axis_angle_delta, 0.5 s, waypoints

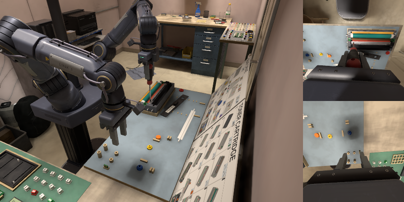R 504 -338 167, 0 0 -100, 1 -100 0, 40. L 445 26 219, 0 0 -100, 7 100 0, 33. Base. Camera 818 -738 636, -36 75 -55, 91 42 -2

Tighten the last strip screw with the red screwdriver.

right position: 0.0 0.0 0.0
left position: 0.1 -0.1 0.5; rotation: 0.00 0.01 1.00 37.3; gripper: 0.0
